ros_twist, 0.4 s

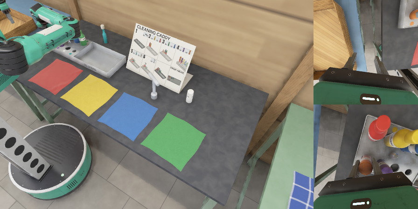R 609 164 104, 17 6 -98, 34 -94 0, 35. L 532 415 208, 0 0 -100, -43 -90 0, 56. Base. Camera -296 -1049 1008, 56 25 -79, 41 -91 0

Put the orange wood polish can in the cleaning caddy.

right_twist: {linear: {x: 0.000, y: 0.000, z: -0.043}, angular: {x: 0.00, y: 0.00, z: 0.00}}
right_gripper: {position: 0.000}
left_twist: {linear: {x: 0.000, y: 0.000, z: 0.000}, angular: {x: 0.00, y: 0.00, z: 0.00}}
left_gripper: {position: 0.056}
cmd_vel: {linear: {x: 0.000, y: 0.000}, angular: {z: 0.000}}
